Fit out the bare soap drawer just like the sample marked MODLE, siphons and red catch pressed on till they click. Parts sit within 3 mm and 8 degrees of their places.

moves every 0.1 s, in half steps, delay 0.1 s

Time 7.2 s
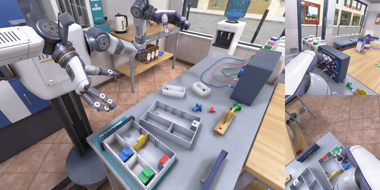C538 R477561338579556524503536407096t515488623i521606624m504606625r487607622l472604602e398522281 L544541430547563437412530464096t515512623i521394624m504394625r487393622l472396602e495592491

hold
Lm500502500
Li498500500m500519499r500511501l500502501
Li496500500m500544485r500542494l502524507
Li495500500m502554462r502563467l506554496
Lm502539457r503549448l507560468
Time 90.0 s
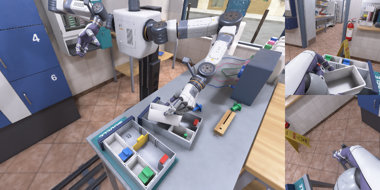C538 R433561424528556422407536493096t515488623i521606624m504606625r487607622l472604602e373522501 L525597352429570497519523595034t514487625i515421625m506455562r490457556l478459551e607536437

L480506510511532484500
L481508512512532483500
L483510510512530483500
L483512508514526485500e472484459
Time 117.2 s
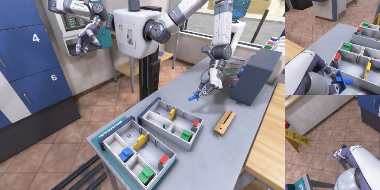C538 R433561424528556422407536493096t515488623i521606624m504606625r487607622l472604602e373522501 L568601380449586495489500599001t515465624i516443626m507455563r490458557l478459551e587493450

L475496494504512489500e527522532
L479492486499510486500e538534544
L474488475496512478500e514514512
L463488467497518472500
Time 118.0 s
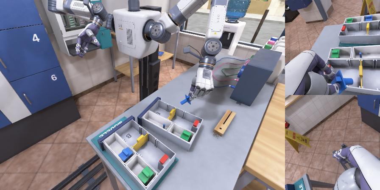C538 R433561424528556422407536493096t515488623i521606624m504606625r487607622l472604602e373522501 L555599371478597503512500599001t515465624i516443626m507455563r490458556l478458551e585491447

L454498475493522470500
L451500471491522472500
L451502471491522472500
L452504473491522472500
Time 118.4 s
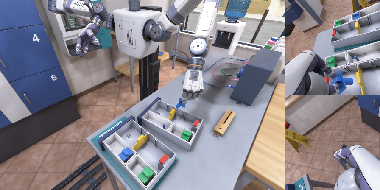C538 R433561424528556422407536493096t515488623i521606624m504606625r487607622l472604602e373522501 L546599366499600500527500596001t515465624i516443626m507455563r490458556l478458551e575487436

L451504474488522471500
L452506476487522472500e469504456
L452508476485522474500e481514457
L454510475485520476500e488522454
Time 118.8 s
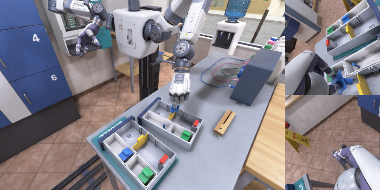C538 R433561424528556422407536493096t515488623i521606624m504606625r487607622l472604602e373522501 L536599360520598491542500591001t515465624i516443626m507455563r490458556l478458551e566486426

L455512473485520476500e497528452
L460516477486520478500e506536451
L470522483488516481500e517544455
L479524488492510489500e523546463
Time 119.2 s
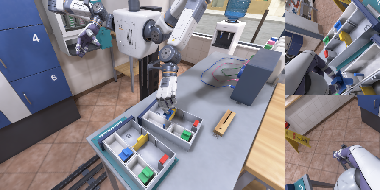C538 R433561424528556422407536493096t515488623i521606624m504606625r487607622l472604602e373522501 L528601355533592479554500584001t515465624i516443626m507455563r490458556l478458551e564491416

L489516496e519532478
L497506500499502498500
hold
hold
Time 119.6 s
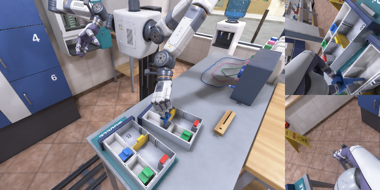C538 R433561424528556422407536493096t515488623i521606624m504606625r487607622l472604602e373522501 L525605352538589472559500581001t515465624i516443626m507455563r490458556l478458551e567497411

hold
L499504498498498504500
L498510497495496506500
L499512498
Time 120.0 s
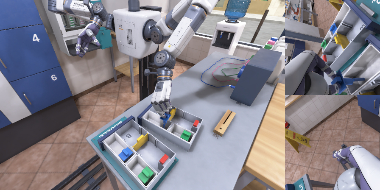C538 R433561424528556422407536493096t515488623i521606624m504606625r487607622l472604602e373522501 L525605352537588472559501581001t515465624i516443626m507455563r490458556l478458551e568498410

L500512500
L500512500
L499512498
L500508500
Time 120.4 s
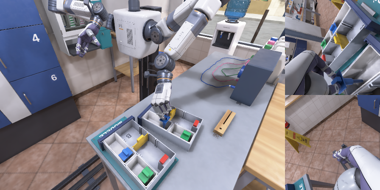C538 R433561424528556422407536493096t515488623i521606624m504606625r487607622l472604602e373522501 L524608352536589471558503581001t515465624i516443626m507455563r490458556l478458551e570502408

hold
L500500500
hold
hold
L500516500
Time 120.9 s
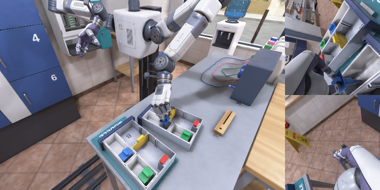C538 R433561424528556422407536493096t515488623i521606624m504606625r487607622l472604602e373522501 L524609352536589471558503581001t515465624i516443626m507455563r490458556l478458551e571503408

L502532499498500501500
L502536499
L502532499
L500524500500498500500
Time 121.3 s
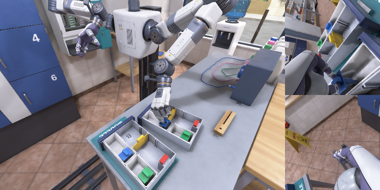C538 R433561424528556422407536493096t515488623i521606624m504606625r487607622l472604602e373522501 L524614352535589470558504581001t515465624i516443626m507455563r490458556l478458551e573509405

L500520500
L501520502500496500500e500518487
L503528500
L502534499503494500500t504489497i502512495r500499500
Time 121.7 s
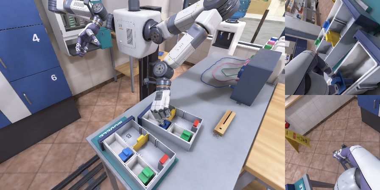C538 R433561425528556422407536493096t515488623i521606624m504606625r487607622l472604602e373522501 L524617352536588470557505582001t514465624i516443626m507455563r490458556l478458551e574513402

L503540498t503489497
L504544499506496501500
L506546498
L506546498
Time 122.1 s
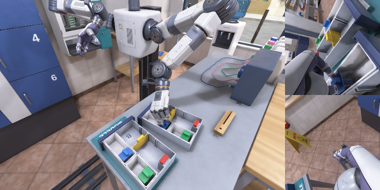C538 R433561426528556422407536493096t515488623i521606624m504606625r487607622l472604602e373522501 L524617352537588469554506584001t512465624i516444625m507455563r490457556l478458551e574515401

L506544498
L506536498508502501500
L506526498508506501500
L504516499507506502500
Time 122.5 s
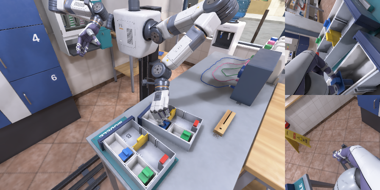C538 R433561426528556422407536493096t515488623i521606624m504606625r487607622l472604602e373522501 L524617352537588470554506584001t512466624i516444625m507455563r490457556l478458551e574515401

L504506499506506501500
L503498500503506500500
L501494502503506500500e494480509
L498492501
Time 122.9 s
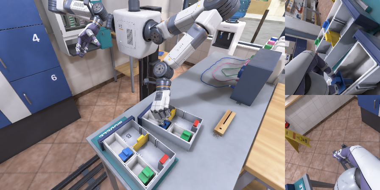C538 R433561424528556422407536493096t515488623i521606624m504606625r487607622l472604602e373522501 L524617352536588470557504582001t514466624i516444625m507455563r490457556l478458551e574512403

hold
hold
Lt501488496i502511496
hold
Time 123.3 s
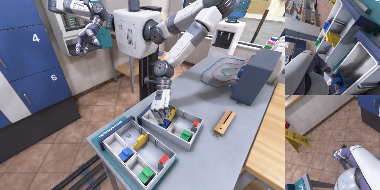C538 R433561424528556422407536493096t515488623i521606624m504606625r487607622l472604602e373522501 L524616352535589470558504581001t514466624i516444625m507455563r490457556l478458551e573510404

L500502500t500494498i501506498
L502504499t500501500i499500500
L502498499t500502500i499498500
L502482499t500504500i499496500
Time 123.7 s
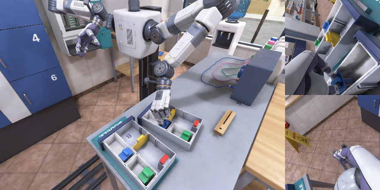C538 R433561424528556422407536493096t515488623i521606624m504606625r487607622l472604602e373522501 L524616352535589470558504581002t514466624i516443625m507455563r490457556l478458551e573511403

L501464504t500510500i499489500m500500502r500501502l500501501
L501448514t501508500m500503504r500500504l501502505
L499434526m500500505r500501504l500501503e481430552
L500420533t501501500m500500504l501502503e490426570
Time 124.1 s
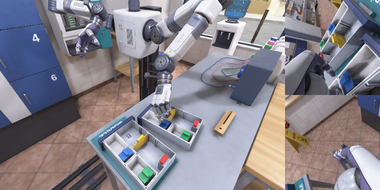C538 R433561424528556422407536493096t515488623i521606624m504606625r487607622l472604602e373522501 L525608354535589470558504581016t514476624i515432625m507457566r490457559l478460554e572504408

L500414540i500499500m499498505r500503504l501502503e512444583
L501410542m499500506e531460592
L503424538r500501504e531474582
L500442527l500500501e524486562
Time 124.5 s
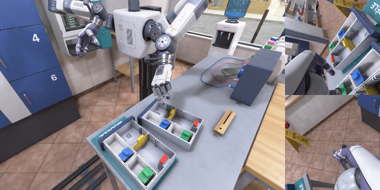C538 R433561424528556422407536493096t515488623i521606624m504606625r487607622l472604602e373522501 L525590362535589470558505581018t515476624i515430626m506456572r490460564l479462558e574492424

L499464516m500500501l500500501e514494539
L499486506m500500501
Ll500499501
Lr500500501
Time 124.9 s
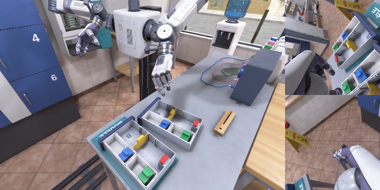C538 R433561424528556422407536493096t515488623i521606624m504606625r487607622l472604602e373522501 L525583365535589470558504581017t515476624i515430626m506456574r490460565l478462559e578490434

L500500500
hold
hold
hold
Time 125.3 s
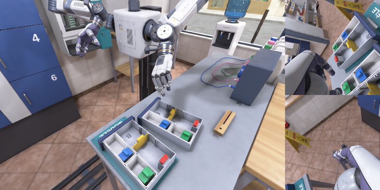C538 R433561424528556422407536493096t515488623i521606624m504606625r487607622l472604602e373522501 L525583365535589470558504581017t515476624i515430626m506457574r490460566l478461559e578490434

hold
hold
hold
hold
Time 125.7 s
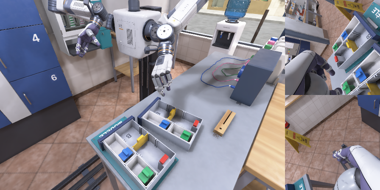C538 R433561424528556422407536493096t515488623i521606624m504606625r487607622l472604602e373522501 L525583365535589470558504581017t515476624i515430626m506457574r490460566l478461559e577490434

done
